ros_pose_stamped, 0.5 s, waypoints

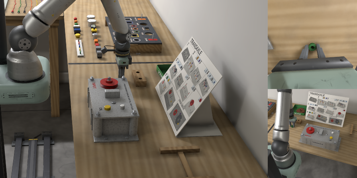R 478 155 15, 0 0 -100, 0 100 0, 28. Camera 173 -1766 957, 17 87 -46, 99 -16 6
pose: {position: {x: 0.4782, y: 0.1549, z: 0.0152}, orientation: {x: -0.002, y: 1.000, z: 0.001, w: 0.002}}
gripper: {position: 0.0284}

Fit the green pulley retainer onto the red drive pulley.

pose: {position: {x: 0.4775, y: 0.1531, z: 0.0262}, orientation: {x: -0.003, y: 1.000, z: 0.001, w: 0.002}}
gripper: {position: 0.0164}
